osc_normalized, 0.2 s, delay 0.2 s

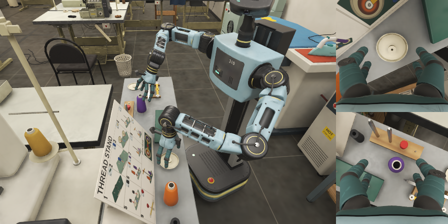R 481 -220 131, 44 2 -90, 4 -100 -1, 99, tips 18 -58 131, 19 58 131, -19 58 131, -19 -57 131. L 499 166 60, -1 0 -100, -80 -59 1, 99, tips 19 58 131, 19 -58 131, -19 -58 131, -19 58 131. Base. Camera 725 631 754, -32 -68 -66, -91 42 1

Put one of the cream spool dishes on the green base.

[0.000, 0.000, 0.000, 0.000, 0.000, 0.000, -0.79, 0.000, 0.000, 0.000, 0.000, 0.000, 0.000, 0.000, 0.000, 0.000, 0.000, 0.000, 0.000, -0.002, 0.001, 0.001, 0.000, 0.000, 0.000, -0.79, 0.000, 0.000, 0.000, 0.000, 0.000, 0.000, 0.000, 0.000, 0.000, 0.000, 0.000, 0.000, 0.000, 0.000, 0.000]
